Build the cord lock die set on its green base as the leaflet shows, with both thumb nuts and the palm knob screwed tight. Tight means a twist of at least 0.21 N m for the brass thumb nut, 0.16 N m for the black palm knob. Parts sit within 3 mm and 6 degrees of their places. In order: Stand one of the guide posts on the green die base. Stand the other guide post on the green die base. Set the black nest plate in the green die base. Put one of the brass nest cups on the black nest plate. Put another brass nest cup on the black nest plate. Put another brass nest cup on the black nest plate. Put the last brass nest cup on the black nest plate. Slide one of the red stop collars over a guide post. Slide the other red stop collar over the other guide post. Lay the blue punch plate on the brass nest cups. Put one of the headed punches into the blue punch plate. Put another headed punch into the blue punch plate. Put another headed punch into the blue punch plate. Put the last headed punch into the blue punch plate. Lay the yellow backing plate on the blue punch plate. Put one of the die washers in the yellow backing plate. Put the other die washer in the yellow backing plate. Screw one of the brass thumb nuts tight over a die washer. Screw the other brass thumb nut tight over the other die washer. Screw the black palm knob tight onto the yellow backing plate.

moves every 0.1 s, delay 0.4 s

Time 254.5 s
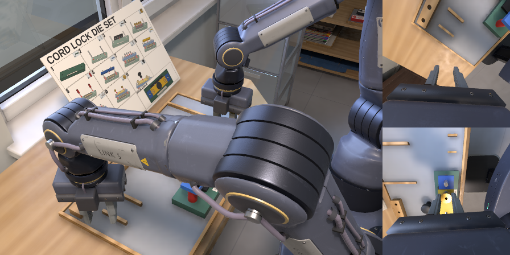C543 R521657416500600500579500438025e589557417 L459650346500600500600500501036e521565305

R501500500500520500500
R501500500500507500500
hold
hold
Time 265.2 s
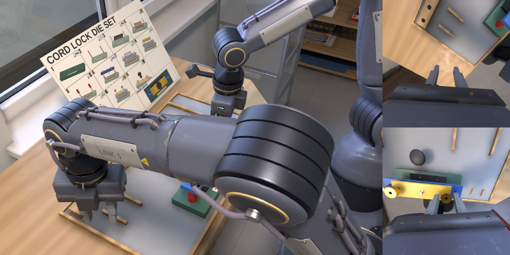C543 R521657416500600500509500600035e589560428 L459649346500600500600500501036e521565305

R501500500500440500500
R501500500500439501500
R501500500500440501500
R501499500500439500500
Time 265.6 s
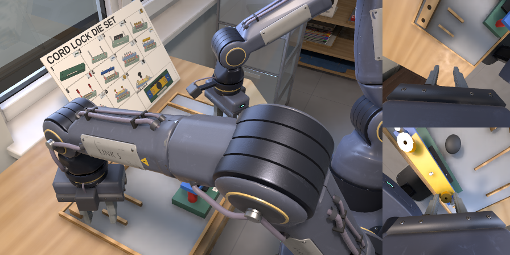C543 R521657416500600500428500570035e588561433 L459649346500600500600500501036e521565305

R501499500500439500500
R501499500500440500500
R502500500500440500500
R501500500500439501500
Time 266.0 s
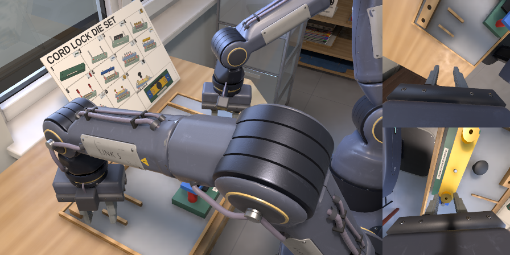C543 R521657415500600500401500488035e588563437 L459649346500600500600500501036e521565305

R501500500500441501500
R501499500500451500500
R501499500500462500493
R501499500500478500500
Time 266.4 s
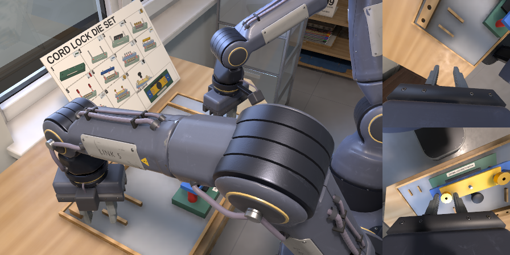C543 R521657416500600500447500415035e588566442 L459649346500600500600500501036e521565305

R501500500500493500493
hold
hold
R501499500500500500493
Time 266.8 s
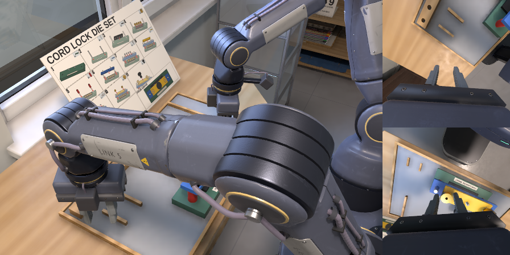C543 R521657416500600500510500400035e587567445 L459649346500600500600500501036e521565305

hold
R501499500500500500493
hold
R501499500500501500493
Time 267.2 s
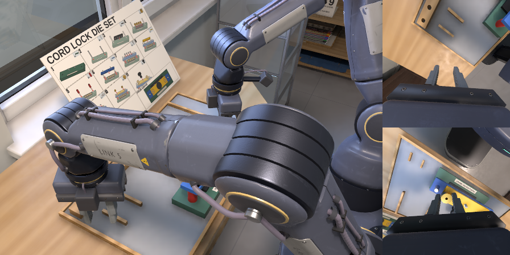C543 R521657416500600500512500401025e587568445 L459649346500600500600500501036e521565305

R501499500500503500500
R501499500500518500500
R501499500500536500500
R501499500500550500500
R501499500500556500500
R501499500500561500500
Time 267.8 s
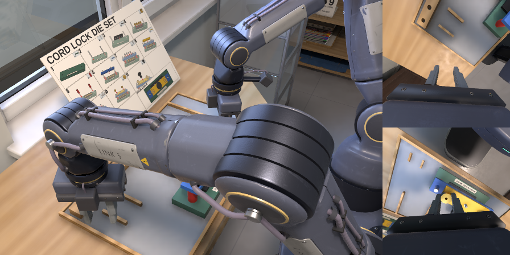C543 R521657416500600500508500400025e587567445 L459649346500600500600500501036e521565305

R501499500500561500500
R501499500500562500500
R501499500500560500500
R501499500500561500500
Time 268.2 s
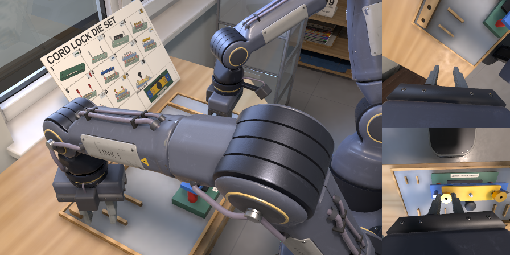C543 R521657416500600500438500421025e588565440 L459649346500600500600500501036e521565305

R501499500500560501500
R501499500500562501500
R501499500500561500500
R500499500500561500500
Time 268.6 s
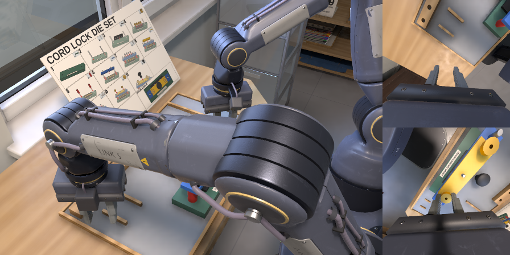C543 R521657416500600500400500499025e588563436 L459650346500600500600500501036e521565305

R501499500500560500500
R501499500500560501500
R501499500500561501500
R501499500500560500500
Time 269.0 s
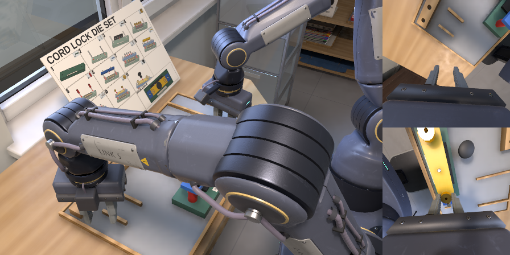C543 R521657416500600500437500578025e588561431 L459650346500600500600500501036e521565305

R501499500500561500500
R501499500500561500500
R501499500500560500500
R501500500500561500500e499497484
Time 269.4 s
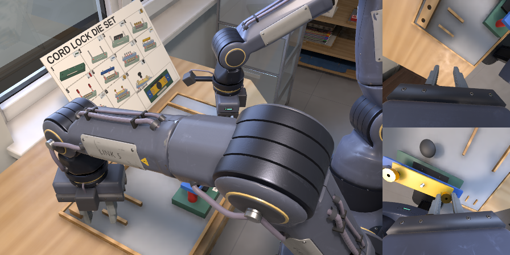C543 R521657416500600500521500598025e588559427 L459649346500600500600500501036e521565305

R501500499500561500500
R501500499500562500500
R501500500500561500500
R501500500500562500500
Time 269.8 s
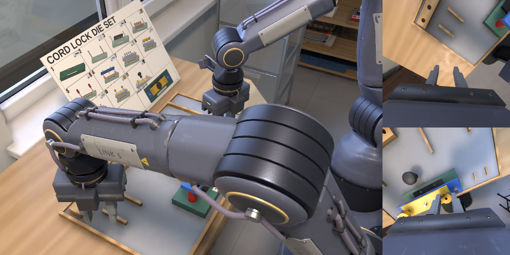C543 R521657416500600500589500546025e588558422 L459649346500600500600500501036e521565305

R501500500500560500500
R501500500500555500500
R501500500500545500500
R501500500500527500500
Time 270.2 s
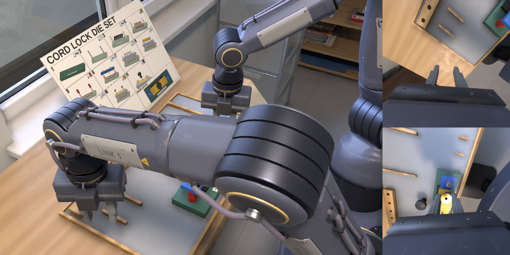C543 R521657416500600499591500459025e588557415 L459649346500600500600500501036e521565305

R501500500500509500500
hold
hold
R501500500500500500514
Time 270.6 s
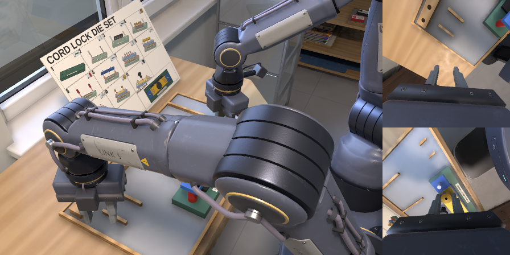C543 R521657416500600500540500408025e587557410 L459649346500600500600500501036e521565305

R501500500500500500510
hold
R501499500
R501499500500492500500
R501499500500477500500
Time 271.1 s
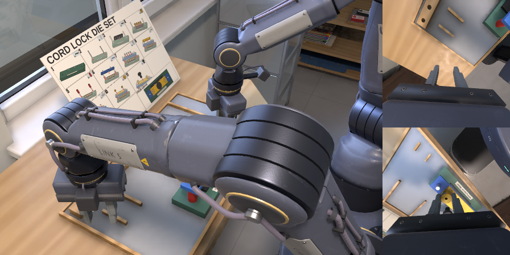C543 R521657416500600500537500407028e587557410 L459650346500600500600500501036e521566305

R501499500500461501500
R501499500500448501500
R501500500500442500500
R501500500500439500500
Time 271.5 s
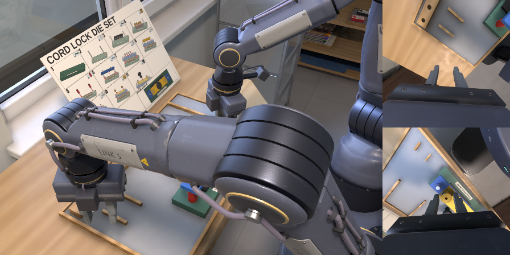C543 R521657416500600500545500411035e587557411 L459650346500600500600500501036e521565305

R501499500500440500500
R501499500500439500500
R501499500500438500500
R501500501500438500500
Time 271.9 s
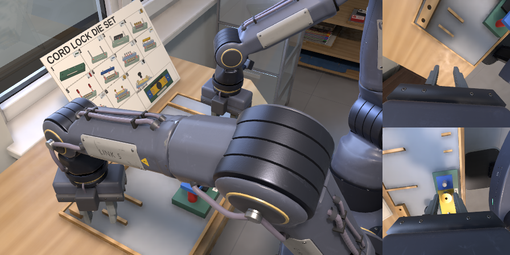C543 R521657415500600500594500467035e588558417 L459649346500600500600500501036e521565305

R501500500500445500500
R501499500500453500500
R501499500500468500493
R501499500500484500500
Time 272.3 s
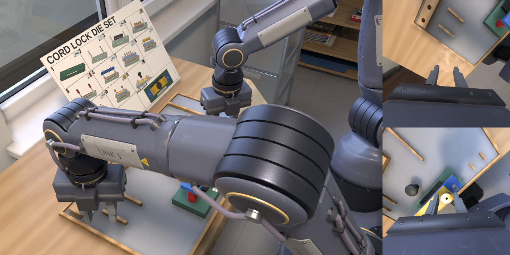C543 R521657416500600500584500553035e588559423 L459650346500600500600500501036e521565305

R501500500500496500493
hold
hold
R501499500500500500493
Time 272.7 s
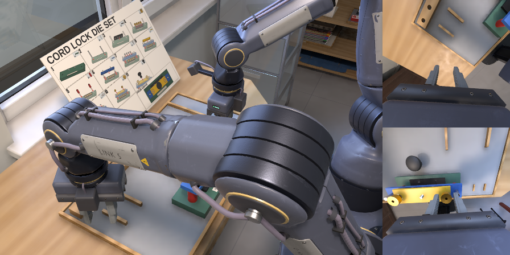C543 R521657416500600500540500592035e588559426 L459649346500600500600500501036e521565305

hold
R501499500500500500493
hold
R501499500500500500493
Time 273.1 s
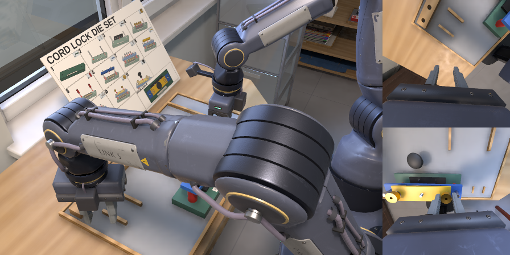C543 R521657416500600500539500592026e588559426 L459649346500600500600500501036e521565305

R501499500500510500500
R501499499500528500500
R501499499500541500500
R501499499500545501500
R501499499500535501500
R501499500500518500500
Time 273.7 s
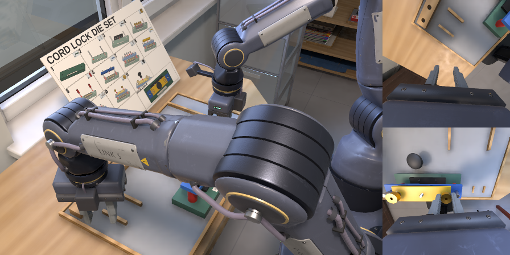C543 R521657416500600500548500587025e588559425 L459649346500600500600500501036e521565305

hold
hold
hold
R501499500500518500500
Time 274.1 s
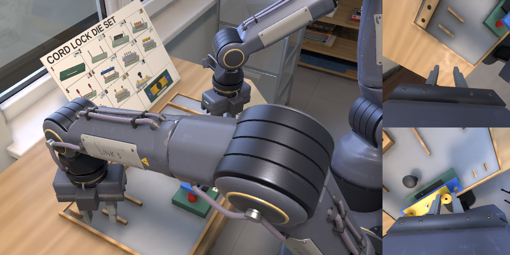C543 R521657415500600500587500549025e588558422 L459649346500600500600500501036e521565305

R502499499500537500500
R502499499500545500500
R502499499500542500500
R501499500500527500500
